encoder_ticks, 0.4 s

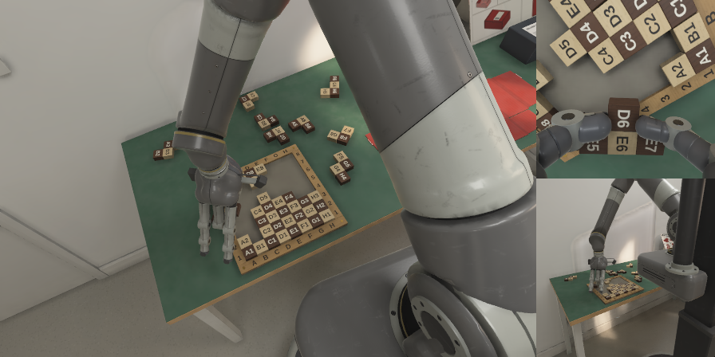R joints -7 43 25 119 -48 30 -93, 465 223 71, 1 1 -100, -85 53 0, 21, tips 0 -25 158, 30 126 156, 0 19 161, -30 117 164. Torso joints 818. Base. Camera 43 188 775, 55 -9 -83, -33 -94 -12
1971,2532,2333,3402,1506,2389,990,21,0,-25,158,30,126,156,0,19,161,-30,117,164,818,0,0,2048

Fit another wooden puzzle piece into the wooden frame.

2038,2548,2288,3370,1543,2379,1039,7,0,-19,155,30,126,156,0,8,155,-30,122,158,818,0,0,2048
